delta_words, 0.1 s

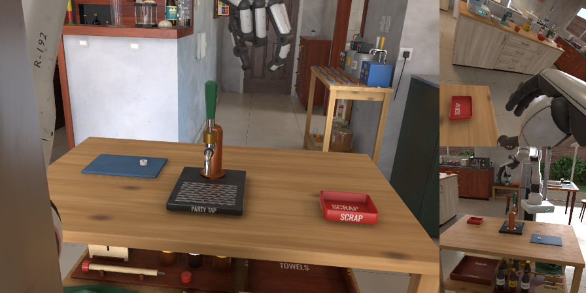R 85 90 761, 16 99 4, 74 -9 -67, 50, tips 21 31 176, 34 102 178, 9 102 178, -14 57 94, -30 56 85. Camera 443, 1 34 94, 100 -3 0

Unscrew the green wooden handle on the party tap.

R left 38 away 31 tipnear 1 ccw 8 tipleft 4 close 1t500500500i500500500m500500500r500500500l500500500
